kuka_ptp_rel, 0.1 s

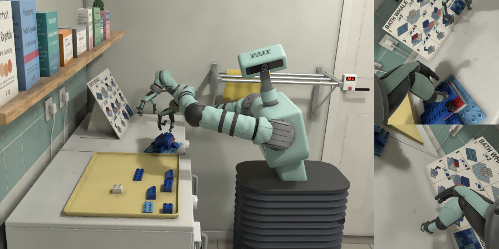R joints 65 48 17 73 99 -129 16, 639 -414 926, -1 0 -100, 86 51 -1, 64, tips 13 1 104, 18 78 105, 3 78 105. L joints 117 19 -74 82 93 -95 102, 540 -160 926, -1 0 -100, -95 31 0, 22, tips 13 -15 104, 13 -63 105, 5 -37 62. Torso joints 125. Base. Camera 497 1696 1527, -3 -95 -30, -100 2 4

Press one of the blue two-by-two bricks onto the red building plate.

R: PTP_REL {A1 -0.03, A2 0.02, A3 0.01, A4 0.05, A5 0.05, A6 -0.03, A7 0.04}
R: GRIP(64.3)
L: PTP_REL {A1 -0.28, A2 -0.31, A3 -0.01, A4 -0.71, A5 -0.43, A6 0.38, A7 -0.58}
L: GRIP(22.0)
